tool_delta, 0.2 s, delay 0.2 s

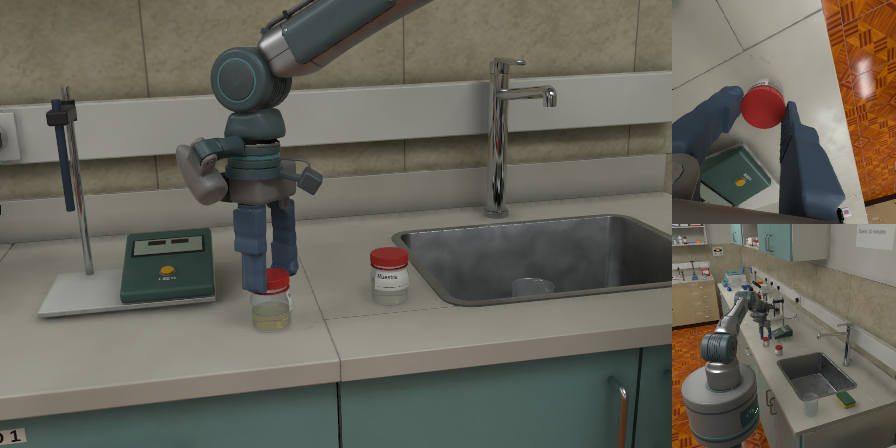R -110 325 875, -3 100 -5, -51 -6 -86, 50. Camera 1276, -1 28 96, 100 3 0

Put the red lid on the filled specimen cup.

R483493509498494591487
